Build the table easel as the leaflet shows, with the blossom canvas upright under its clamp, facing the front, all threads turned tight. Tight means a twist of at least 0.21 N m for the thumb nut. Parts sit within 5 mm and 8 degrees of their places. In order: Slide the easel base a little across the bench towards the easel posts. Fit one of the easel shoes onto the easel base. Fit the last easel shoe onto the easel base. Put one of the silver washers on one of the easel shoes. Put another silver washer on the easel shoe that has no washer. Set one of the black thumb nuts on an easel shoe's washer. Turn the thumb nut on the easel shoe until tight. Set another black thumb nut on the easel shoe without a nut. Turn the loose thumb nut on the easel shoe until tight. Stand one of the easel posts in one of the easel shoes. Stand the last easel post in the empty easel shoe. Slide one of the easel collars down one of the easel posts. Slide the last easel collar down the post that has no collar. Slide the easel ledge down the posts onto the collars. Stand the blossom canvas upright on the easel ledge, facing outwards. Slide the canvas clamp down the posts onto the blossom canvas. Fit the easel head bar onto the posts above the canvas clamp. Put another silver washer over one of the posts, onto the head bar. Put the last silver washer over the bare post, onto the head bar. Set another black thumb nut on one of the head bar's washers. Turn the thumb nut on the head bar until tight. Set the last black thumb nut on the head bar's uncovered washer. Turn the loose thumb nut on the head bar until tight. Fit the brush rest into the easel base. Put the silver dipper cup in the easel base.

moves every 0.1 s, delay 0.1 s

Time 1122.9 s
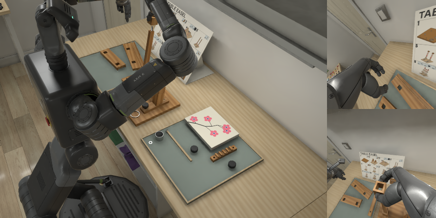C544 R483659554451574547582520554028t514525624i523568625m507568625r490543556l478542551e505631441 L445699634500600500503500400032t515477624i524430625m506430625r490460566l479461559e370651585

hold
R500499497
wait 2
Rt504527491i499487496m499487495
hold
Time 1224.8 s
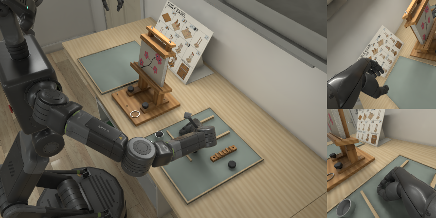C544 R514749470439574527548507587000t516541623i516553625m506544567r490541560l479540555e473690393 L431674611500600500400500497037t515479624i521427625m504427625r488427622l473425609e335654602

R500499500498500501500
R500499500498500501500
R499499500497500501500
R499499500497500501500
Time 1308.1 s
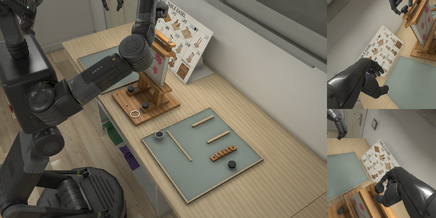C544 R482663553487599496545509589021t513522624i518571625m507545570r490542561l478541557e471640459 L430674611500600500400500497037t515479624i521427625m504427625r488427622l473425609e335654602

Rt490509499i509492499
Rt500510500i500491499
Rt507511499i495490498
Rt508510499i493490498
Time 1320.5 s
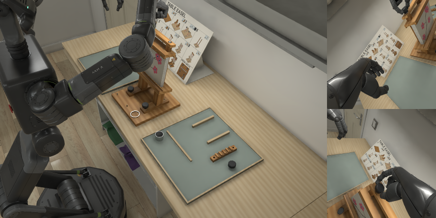C544 R482663553487599496545509589005t500533624i530561625m507545570r490542561l478541557e471640459 L430674611500600500400500497037t515479624i521427625m504427625r488427622l473425609e335654602

Rt512505498i492494497
Rt513506498i492494497
Rt512508497i492493497
Rt511509498i493491498
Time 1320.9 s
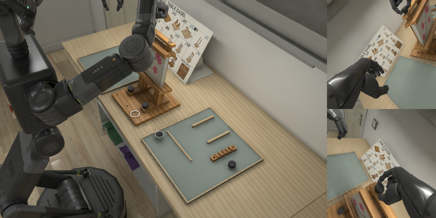C544 R482664553486599496545510589013t507528624i523566625m507545570r490542561l478541557e471640459 L430674611500600500400500497037t515479624i521427625m504427625r488427622l473425609e335654602

Rt509510498
Rt505499500i498500500
Rt503497500i499503500
Rt501496499i499504499
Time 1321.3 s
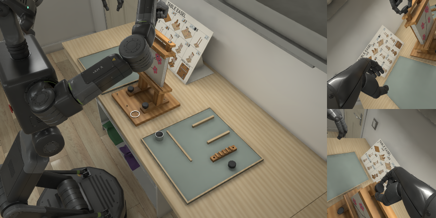C544 R482664553486599496545509589016t516526624i515568626m507545570r490542561l478541557e471640459 L430674611500600500400500498037t515479624i521427625m504427625r488427622l473425609e335654602

Rt496497500i504503500
Rt488500500i511500500
Rt483505500i517495500
Rt484509500i515492500
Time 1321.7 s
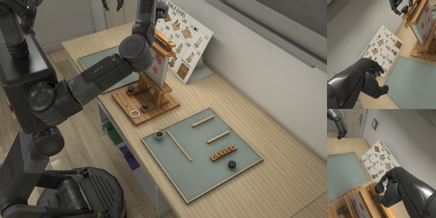C544 R482664553486599496545509589021t512522624i520572625m507545570r490542561l478541557e471640459 L430674611500600500400500497037t515479624i521427625m504427625r488427622l473425609e335654602

Rt492509500i507491499
Rt501510500i498491499
Rt508511499i494490498
Rt509507500i494492498
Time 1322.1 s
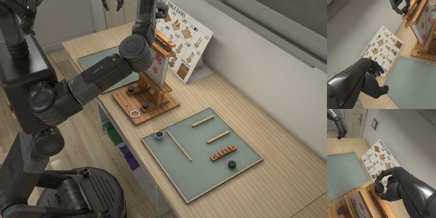C544 R482664553487599496545509589006t498532624i533561625m507545570r490542561l478541557e471640459 L430674611500600500400500497037t515479624i521427625m504427625r488427622l473425609e335654602

Rt509505500i495493498
Rt509505500i494494498
Rt510505499i494494498
Rt511505498i492494497
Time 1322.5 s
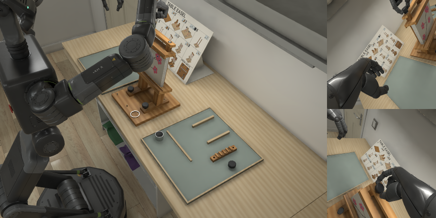C544 R482664553487599496545509589006t501532625i530562625m507545570r490542561l478541557e471640459 L430674611500600500400500497037t515479624i521427625m504427625r488427622l473425609e335654602

Rt512506498i492494497
Rt513507497i492493497
Rt512509497i493492497
Rt511510497
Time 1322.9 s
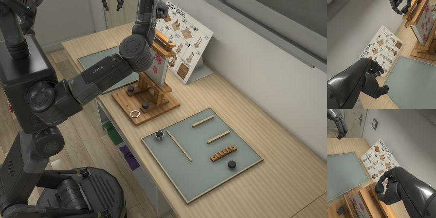C544 R482664553486599496545510589013t508527624i521566625m507545570r490542561l478541557e471640459 L430674611500600500400500497037t515479624i521427625m504427625r488427622l473425609e335654602

Rt505500500i496500500
Rt503498500i498503500
Rt502496500i499504500
Rt499497500i501503500
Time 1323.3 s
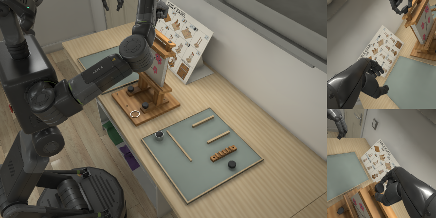C544 R482664553486599496545509589017t516525624i515569625m507545570r490542561l478541557e471640459 L430674611500600500400500498037t515479624i521427625m504427625r488427622l473425609e335654602

Rt491499500i508501500
R500500498t484503500i515497500
Rt483508500i517492500
Rt489509499i511491499
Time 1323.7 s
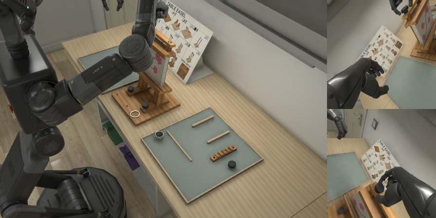C544 R482664553487599496545509589020t508523624i523571625m507545570r490542561l478541557e471640459 L430674611500600500400500497037t515479624i521427625m504427625r488427622l473425609e335654602

Rt498510500i502491499
Rt505510499i495490498
Rt508510499i493490498
Rt509506500i495493498
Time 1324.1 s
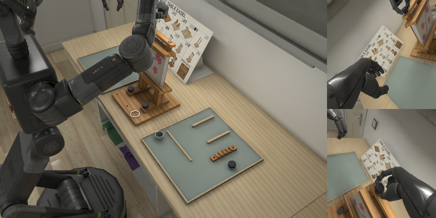C544 R482664553487599496545509589004t499533624i532560625m507545570r490542561l478541557e472640459 L430674611500600500400500497037t515479624i521427625m504427625r488427622l473425609e335654602

Rt509505500i494494498
Rt510504499
Rt511505498i493495497
Rt512505498i492494497
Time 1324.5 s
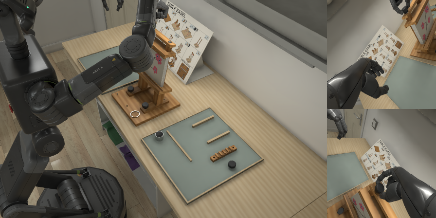C544 R482664553486599496545509589007t501532624i529562625m507545570r490542561l478541557e472640459 L430674611500600500400500497037t515479624i521427625m504427625r488427622l473425609e335654602

Rt512507498i491494497
Rt512508498i492493498
Rt511509498i494491498
Rt510510497
